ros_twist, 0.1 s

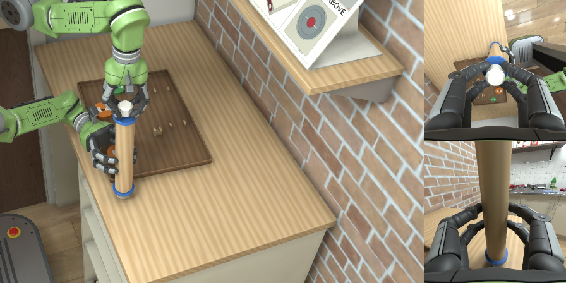R 406 -299 137, 31 -95 3, -95 -31 0, 38, tips 19 -27 146, 18 27 146, -18 27 146, -18 -27 146. L 408 -301 316, 0 0 -100, -97 26 0, 17, tips 19 17 147, 18 -16 147, -18 -14 147, -18 14 147. Base. Camera 55 -1283 1272, 37 60 -71, 90 -41 12

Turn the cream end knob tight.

right_twist: {linear: {x: 0.000, y: 0.000, z: 0.000}, angular: {x: 0.00, y: 0.00, z: 0.00}}
right_gripper: {position: 0.023}
right_thumb: {thumb_x: 0.000, thumb_y: 0.000, thumb_z: 0.000}
right_index: {index_x: 0.000, index_y: 0.010, index_z: 0.000}
right_middle: {middle_x: 0.000, middle_y: 0.000, middle_z: 0.000}
right_ring: {ring_x: 0.000, ring_y: 0.000, ring_z: 0.000}
left_twist: {linear: {x: 0.002, y: -0.001, z: -0.003}, angular: {x: 0.00, y: 0.00, z: -0.41}}
left_gripper: {position: 0.000}
left_thumb: {thumb_x: 0.003, thumb_y: -0.055, thumb_z: -0.020}
left_index: {index_x: 0.000, index_y: 0.077, index_z: -0.031}
left_middle: {middle_x: 0.000, middle_y: 0.077, middle_z: -0.030}
left_ring: {ring_x: 0.000, ring_y: -0.077, ring_z: -0.030}
cmd_vel: {linear: {x: 0.000, y: 0.000}, angular: {z: 0.00}}
